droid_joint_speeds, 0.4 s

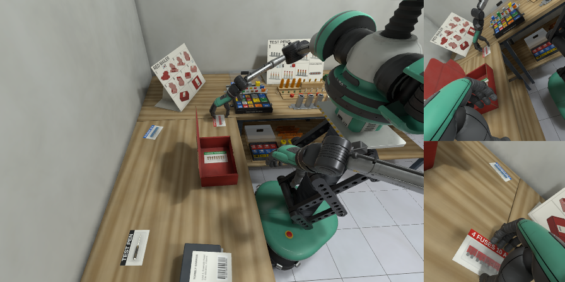R joints 17 63 -39 101 35 -43 40, 474 -330 31, 0 1 -100, 100 1 0, 52, tips 15 13 124, 21 80 125, 4 80 125, -13 81 122, -28 83 109. L joints 91 92 -97 130 111 -55 -48, 324 229 224, 0 0 -100, -23 97 0, 65, tips 14 -7 124, 21 -86 125, 4 -87 125, -12 -87 122, -27 -89 109. Torso joints 341. Base. Camera 565 583 713, -3 -72 -69, -100 5 -1

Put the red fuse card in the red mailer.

[-0.01, -0.07, -0.02, -0.08, -0.05, 0.05, -0.01, 0.46, 0.000, 0.000, 0.000, 0.000, 0.000, 0.000, 0.000, 0.000, 0.000, 0.000, 0.000, 0.000, 0.000, 0.000, 0.000, 0.16, 0.49, 0.03, 0.12, 0.18, -0.29, -0.22, 0.32, 0.000, 0.000, 0.000, 0.000, 0.000, 0.000, 0.000, 0.000, 0.000, 0.000, 0.000, 0.000, 0.000, 0.000, 0.000, -0.005, 0.000, 0.000, 0.000]
